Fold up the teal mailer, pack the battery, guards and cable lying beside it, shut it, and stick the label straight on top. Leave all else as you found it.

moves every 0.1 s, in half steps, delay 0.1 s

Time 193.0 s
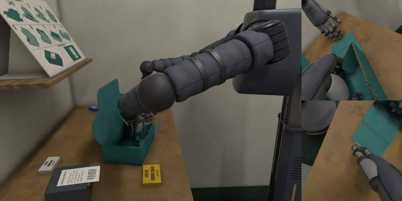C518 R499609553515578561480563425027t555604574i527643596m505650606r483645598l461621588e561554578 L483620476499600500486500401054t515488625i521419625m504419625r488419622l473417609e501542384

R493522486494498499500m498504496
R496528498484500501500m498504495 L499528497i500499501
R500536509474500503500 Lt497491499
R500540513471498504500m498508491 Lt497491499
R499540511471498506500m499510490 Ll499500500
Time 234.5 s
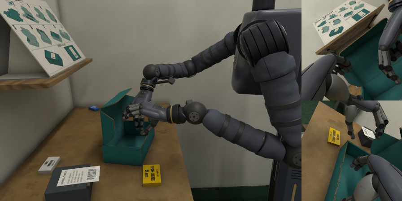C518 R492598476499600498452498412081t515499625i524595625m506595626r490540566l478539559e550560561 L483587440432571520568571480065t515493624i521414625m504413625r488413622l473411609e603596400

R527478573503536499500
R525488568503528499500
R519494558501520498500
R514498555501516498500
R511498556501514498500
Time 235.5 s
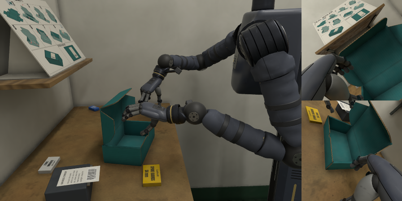C518 R496595511498600503424500435081t515499625i524595625m506595626r490540566l478539559e570557582 L483587440432571520568571480065t515493624i521414625m504413625r488413622l473411609e603596400

R455506529509504509500
R447506523510502507500
R446506521510500507500
R447506519511500510500
R445506518511500510500
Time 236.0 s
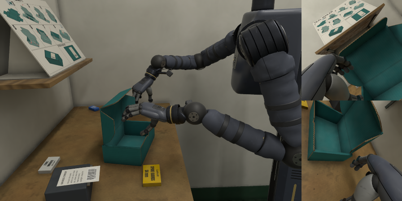C518 R483596517491599511423500436081t515499625i524595625m506595626r490540566l478539559e565556580 L483587440432571520568571480065t515493624i521414625m504413625r488413622l473411609e603596400

R443506517511500510500
R444508515511500510500e474492485
R445506518511502510500
R445506518511502510500
R445506518511500510500
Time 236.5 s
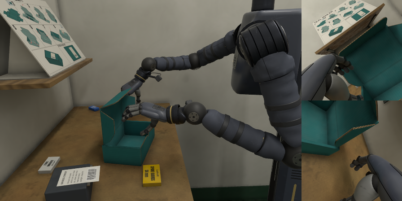C518 R467598522483596521423501437081t515499625i524595625m506595626r490540566l478539559e557554575 L483587440432571520568571480065t515493624i521414625m504413625r488413622l473411609e603596400

R444506515509500509500
R444506515509500509500
R443506517511500510500
R445506518511500510500
R446506516511500510500
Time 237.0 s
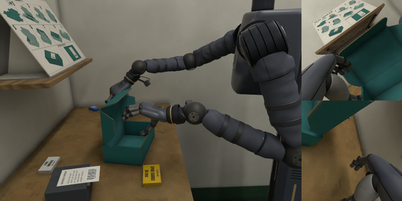C518 R450599528475592531423500437081t515499625i524595625m506595626r490540566l478539559e550553568 L483587440432571520568571480065t515493624i521414625m504413625r488413622l473411609e603596400

R445506518511500510500
R443506517511500510500
R443508517511500510500
R448506515509500509500
R469502510
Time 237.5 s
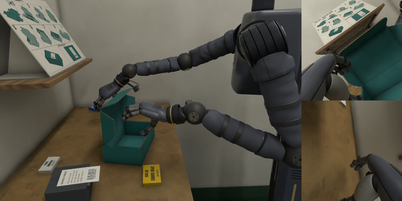C518 R436601532469586539423500437081t515499625i524595625m506595626r490540566l478539559e542552558 L483587440432571520568571480065t515493624i521414625m504413625r488413622l473411609e603596400

R492500503503500504500
hold
hold
R500500500
hold
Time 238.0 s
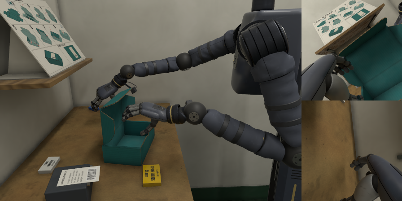C518 R434601533467586540423500437081t515499625i524595625m506595626r490540566l478539559e542552557 L483587440432571520568571480065t515493624i521414625m504413625r488413622l473411609e603596400

hold
Rt500497500i499503500m500502500r500500503l501499501
Rt500493500i498507500m499506500r499502527l502497513
R500500500t500491499i498509499m498509500r497527551l499509538
Rt501492498m498509499r497555550l493541546
Ri499503499m499506500r498562526l492565527
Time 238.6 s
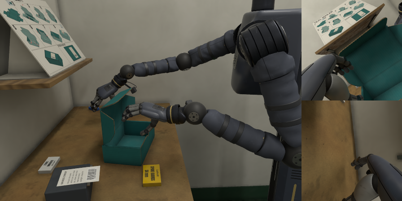C518 R434601533467586540423500437096t515491624i522603625m505602626r488552608l479540588e542552557 L483587440432571520568571480065t515493624i521414625m504413625r488413622l473411609e603596400

Rl494553505
Rt500499500m500501500l499527494
Rr500506499l500509496
hold
hold
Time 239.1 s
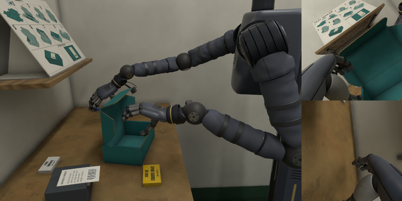C518 R434601533467586540423500437096t515488623i521605624m504606625r487607622l472603603e542552557 L483587440432571520568571480065t515493624i521414625m504413625r488413622l473411609e603596400

hold
R502500505500502500500 L501500503 B500500501
R504500506 B501500503
R505500504 L501500503 B501500506
R505500504 L500500504 B501500508
R506500510500502500500 L501500507500502500500 B501500509
R510500516500504500500 L502500510500504500500 B502500510
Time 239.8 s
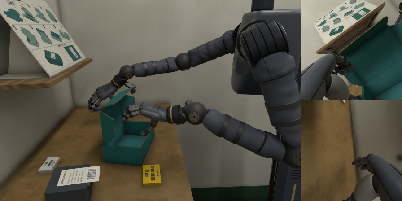C518 R434601531467586540423500436096t515488623i521605624m504606625r487607622l472603603e540552558 L483587439432571519568571481065t515493624i521414625m504413625r488413622l473411609e604596401

R514500522500504500500 L502500514500504500500 B502500512
R515500525500504500500 L500500518500504500500 B502500513
R516500527498504499500e515496525 L501500521500504500500 B502500514
R518500531500506500500e516496527 L501500521500506500500 B503500516
R519498534500506500500 L500500522500506500500 B503500518
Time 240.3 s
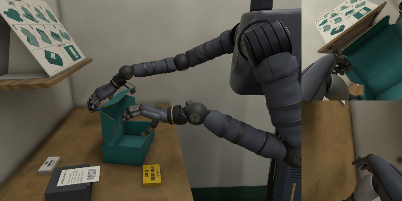C518 R433601530467586539424500435096t515488623i521605624m504606625r487607622l472603603e538552561 L483587438432571518568571482065t515493624i521414625m504413625r488413622l473411609e604596401

R521502534501506498500 L501500525500506500500 B503500519
R523500540500508500500 L502500528500508500500 B503500519
R527500546500508500500 L501500529500508500500 B504500520
R528500549500508500500 L502498534500508500500 B504500521
R526500548500508500500 L502498534500508500500 B504500522
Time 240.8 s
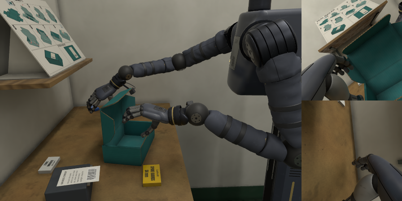C518 R433601528466586539424500435096t515488623i521605624m504606625r487607622l472603603e535553565 L483587437431571517568571482065t515493624i521414625m504413625r488413622l473411609e605597402

R528500549500508500500 L502500534500510500500 B504500523
R530498550500508500500 L502502534500510500500 B504500524
R530500552501510498500 L501500536500510500500 B504500524
R530500554501510498500 L500500538502510501500 B504500524
R531500557500510500500 L499500539502510501500 B504500524
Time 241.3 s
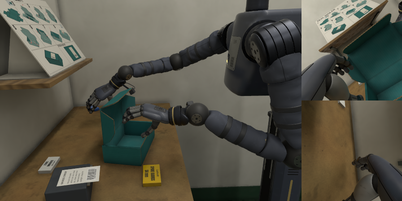C518 R432601527466586539424500435096t515488623i521605624m504606625r487607622l472603603e532553569 L484587436431571517568571482065t515493624i521414625m504413625r488413622l473411609e605598402

R532502558500510500500 L501500540500510500500 B504500524
R532500558500510500500e534488541 L501500540500510500500 B504500524
R531500557500510500500 L501500540500510500500 B504500524
R531500557500510500500 L500498538500510500500 B504500523
R531500557500510500500 L500498538500510500500 B504500523
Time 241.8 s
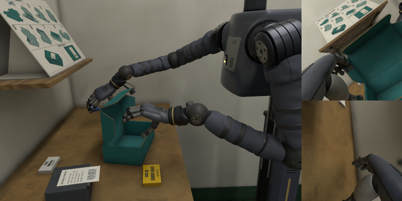C518 R433601528466586539424500435096t515488623i521605624m504606625r487607622l472603603e530551574 L484587437431571518568571482065t515493624i521414625m504413625r488413622l473411609e604599404

R529498556500510500500 L501500540500510500500 B504500522
R530500552501508498500 L500500538501508498500 B504500521
R529500551501508498500 L501500536501508498500 B503500520
R527500550500510500500 L499500535500510500500 B503500520
R526500548500510500500 L500498533500510500500 B503500519
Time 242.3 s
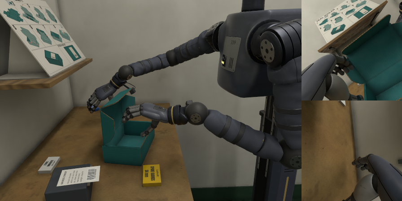C518 R433601529467586539424500435096t515488623i521605624m504606625r487607622l472603603e528548577 L483587438432571518569570482065t515493624i521414625m504413625r488413622l473411609e604600405

R525500545500508500500 L501500531500508500500 B503500517
R523500544500508500500 L499500530500506500500 B503500516
R522500542500506500500 L500500529500506500500 B503500515
R519500538500506500500 L501500527502508501500 B502500513
R519500534500506500500 L500500522502508501500 B502500511
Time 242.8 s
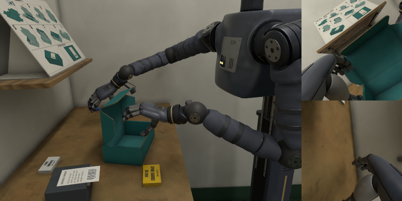C518 R433601531467586539423500436096t515488623i521605624m504606625r487607622l472603603e527544580 L483587439432571519569570481065t515493624i521414625m504413625r488413622l473411609e603600406

R518498531500506500500 L499500520500506500500 B502500510
R516500527 L500500518500504500500 B502500509
R511502523501504498500 L499500517500504500500 B501500507
R508500520500504500500 L499500515 B501500505
R508498515500504500500 L499498511500502500500 B500500503
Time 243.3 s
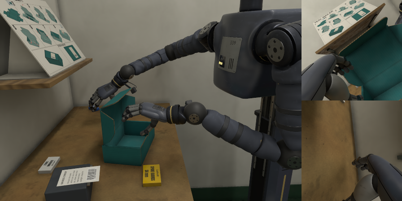C518 R434601533468586540422500437096t515488623i521605624m504606625r487607622l472603603e527541581 L483587440432571520568571480065t515493624i521414625m504413625r488413622l473411609e602600406

R507498512 L500498509500502500500
R506500510500502500500 L499500506500502500500
R505500507 L498500504500502500500
R502500505 L499500502
hold
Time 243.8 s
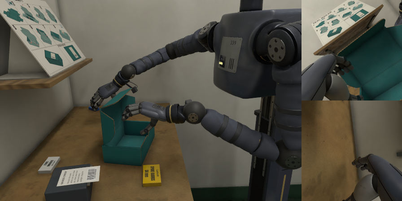C518 R436601535468586541421500438096t515488623i521605624m504606625r487607622l472603603e528539582 L482587442432571521568571479065t515493624i521414625m504413625r488413622l473411609e602601406

hold
R485502531t500502501i500497501m500498500r500499500l500498501 L507504486498494486500t500502500i500498500m500498500r500498500l500498500e495500502
R470504559t500510501i500486501m500490500r500490500l500492504 L514508471496490471500t500510500i500489500m500490500r500489500l500491497e487502498
R462504570t500512501i500485501m500488500r500488500l500490505 L516508466496488467500t500511500i500488500m500489500r500489500l500491497e479502492
R462506570t500513501i500489500m500488500r500489500l500495502 L515510465496486467500i500492500e471504486
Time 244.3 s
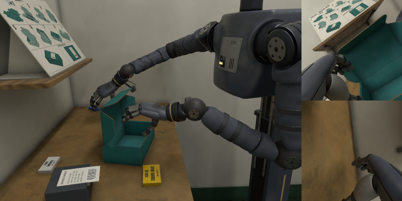C518 R430602546468586541421500438086t515495624i521593626m504597625r487598622l472595607e529538583 L485589437444582515580558482082t515502625i521404626m504405625r487404622l473404606e599601405

R462506570500498500500m500495500r500496500l500496502 L515510465496486467500e465504481
R463504569i500498500m500495500r500495500 L515512465496486467500e458502478
R463504569t500502498m500496500r500495500 L515510465496486467500e453500473
R463504569t500502500i500495500m500495500 L516512466494488466500e450498470
R464506567t500501500i500499500m500499500 L516512466494488466500e448496469
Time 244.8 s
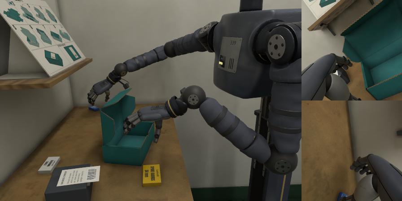C518 R421603564468586540422500438069t515504625i521588625m504589625r487590622l472591609e527537582 L490592428468594507594533491088t515505624i521402626m504402625r487402622l472401605e588601399

R465506565i500501500 L515514465496488467500e447494466
R465512559500498500500 L515522465496488467500e454492462
R465516550 L515532465495488469500e464490459
R464520543 L509552476495492478500e491490449
R468522535 L506568487497496488500e516494457
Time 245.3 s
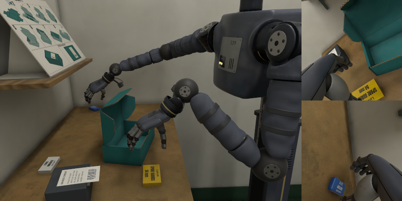C518 R411606580468586539422500437069t515505625i521588626m504589625r487589622l472591609e519542575 L495599418496600501600504502088t515505624i521402626m504402625r487402622l472401605e579599387

R482516520 L503548495500498496500e519498478
hold
L502500501
hold
hold
